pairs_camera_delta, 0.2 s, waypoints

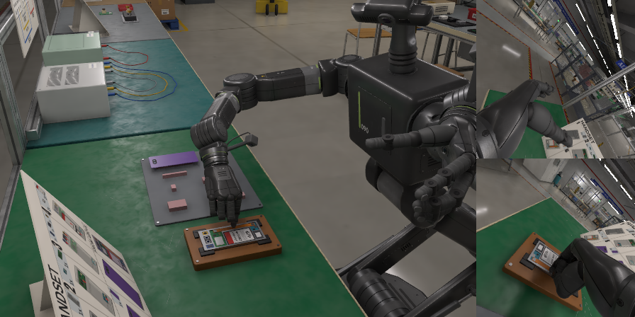R -13 151 1036, 6 96 28, 29 25 -92, 0, tips 21 44 80, 18 44 123, 6 44 75, -10 40 66, -22 39 60. L 202 12 565, -96 24 -14, -26 -56 79, 96, tips 15 12 123, 21 -106 124, 4 -106 125, -13 -107 122, -28 -104 102. Base. Camera 665, 0 -88 -48

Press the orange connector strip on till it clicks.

R: position x=+1 y=+12 z=+9 rotation rx=+1.0 ry=-0.2 rz=-0.1 thumb thumb_x=+0 thumb_y=+0 thumb_z=-1 index index_x=-1 index_y=+6 index_z=+2 middle middle_x=+0 middle_y=+0 middle_z=+1 ring ring_x=+0 ring_y=+0 ring_z=+0 little little_x=+0 little_y=+0 little_z=+0 | L: position x=-1 y=+0 z=+0 rotation rx=+0.0 ry=+0.0 rz=-0.1 | base forward=+0 left=+0 turn_left=+0.0
